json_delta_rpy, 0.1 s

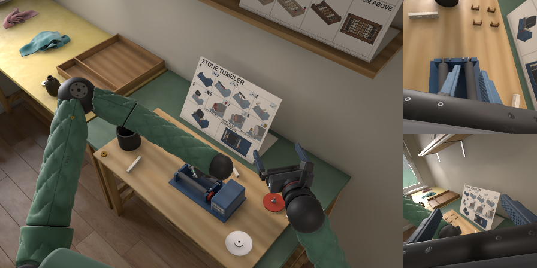R 659 -144 447, 75 66 -7, 66 -75 2, 110. L 728 168 110, 31 66 -69, 91 -41 1, 36. Base. Camera -13 -311 1248, 57 35 -74, 52 -86 0

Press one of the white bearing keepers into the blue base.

{"left": {"position": {"x": -6.8, "y": 19.0, "z": 0.3}, "rotation": {"roll": 0.3, "pitch": -0.4, "yaw": -5.6}, "grip": 0.68}}
